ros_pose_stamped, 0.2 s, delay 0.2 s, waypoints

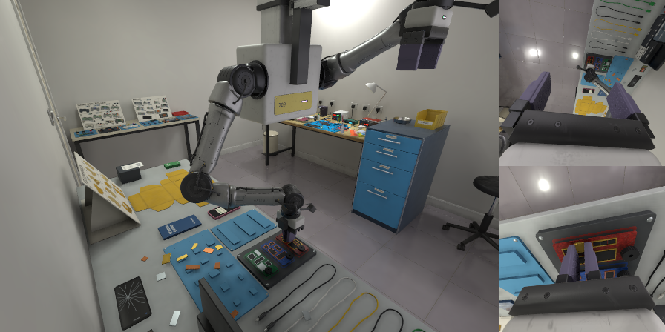R 254 -164 836, 0 -1 -100, 100 1 0, 12. L 508 -52 1435, 0 0 -100, 0 -100 0, 94. Base. Camera 752 -704 1449, -74 54 -40, 59 80 -2
right_pose: {position: {x: 0.2536, y: -0.1645, z: 0.8357}, orientation: {x: 0.702, y: 0.712, z: -0.003, w: 0.002}}
right_gripper: {position: 0.0121}
left_pose: {position: {x: 0.5080, y: -0.0519, z: 1.4352}, orientation: {x: -1.000, y: 0.000, z: 0.000, w: 0.000}}
left_gripper: {position: 0.0940}
base: {forward: 0.0000, left: 0.0000, turn_left: 0.000}

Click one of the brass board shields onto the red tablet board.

right_pose: {position: {x: 0.2535, y: -0.1648, z: 0.8360}, orientation: {x: 0.704, y: 0.710, z: -0.001, w: 0.000}}
right_gripper: {position: 0.0181}
left_pose: {position: {x: 0.5079, y: -0.0519, z: 1.4349}, orientation: {x: -1.000, y: 0.000, z: 0.001, w: 0.000}}
base: {forward: -0.0003, left: 0.0001, turn_left: 0.000}
